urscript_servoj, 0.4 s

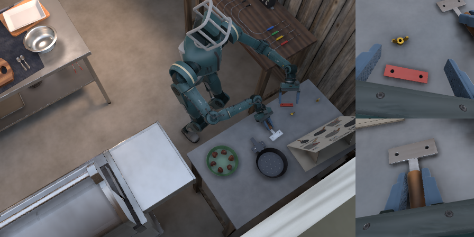R joints 60 10 -76 81 7 -84 -98, 618 -32 922, 78 -19 -59, -23 -97 0, 23. L joints 42 33 -28 86 -111 66 -29, 611 171 965, 49 -60 -64, -77 -64 0, 98. Torso joints 416. Base. Camera 788 -951 2849, -31 28 -91, 75 66 -6
servoj([1.0546, 0.1684, -1.3331, 1.4072, 0.1235, -1.4601, -1.7070]) # right
rq_move(202) # right
servoj([0.7244, 0.5726, -0.4811, 1.5029, -1.9330, 1.1514, -0.5070]) # left
rq_move(28) # left
set_torso([0.416])
set_base([0.000, 0.000, 0.0000])

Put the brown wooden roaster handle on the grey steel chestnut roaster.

servoj([1.1144, 0.2606, -1.2704, 1.5594, 0.2003, -1.5508, -1.7741]) # right
rq_move(255) # right
servoj([0.7246, 0.5724, -0.4814, 1.5036, -1.9336, 1.1516, -0.5062]) # left
